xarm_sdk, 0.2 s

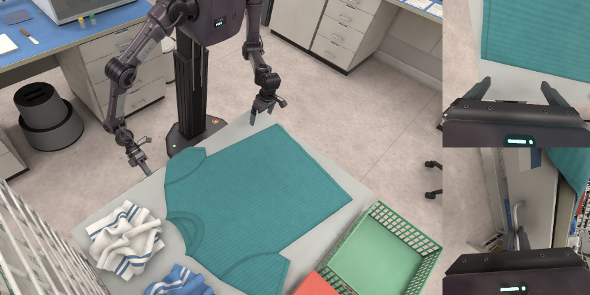R 287 -549 691, 82 3 -57, 57 2 82, 10. L 443 -20 873, 0 0 -100, 0 -100 0, 110. Base. Camera 965 -816 1816, -42 44 -79, 66 75 7
right.set_servo_cartesian([286.5, -548.7, 690.8, 124.8, -0.1, 92.4])
right.set_gripper_position(75)
left.set_servo_cartesian([443.0, -20.3, 873.3, -179.9, 0.1, -0.1])
left.set_gripper_position(850)
base.move(0.0, 0.0, 0.0)

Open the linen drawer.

right.set_servo_cartesian([258.0, -549.9, 692.5, 125.0, -0.3, 92.2])
right.set_gripper_position(0)
left.set_servo_cartesian([442.5, -19.8, 873.4, -180.0, 0.0, 0.0])
base.move(-0.1, 0.0, 0.0)
